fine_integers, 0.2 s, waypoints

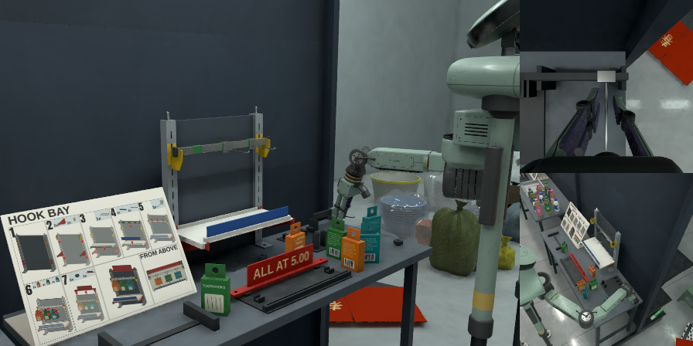R 815 -263 45, 32 0 -95, -1 -100 0, 22. Base. Camera -335 1268 575, 71 -68 -19, -69 -72 0
81521,-26260,4497,30988,-142,5090,2200,0,0,0

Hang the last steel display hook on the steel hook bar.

81513,-26278,4514,30985,-147,5092,0,3,1,0
